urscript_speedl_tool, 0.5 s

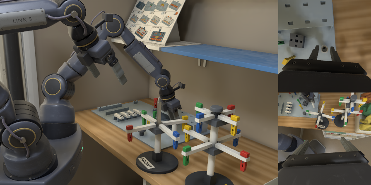R -86 192 840, 38 83 40, 72 0 -69, 110. L 176 505 1291, 30 94 15, 44 0 -90, 39. Base. Camera 597, 0 28 96, 100 -2 0

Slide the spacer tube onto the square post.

speedl(in_tool([0.000, 0.000, 0.000, 0.00, 0.00, 0.00]), a=5) # right
rq_move(0) # right
speedl(in_tool([-0.008, 0.000, 0.025, -0.01, -0.01, -0.02]), a=5) # left
rq_move(207) # left
set_base([0.000, 0.000, 0.000])
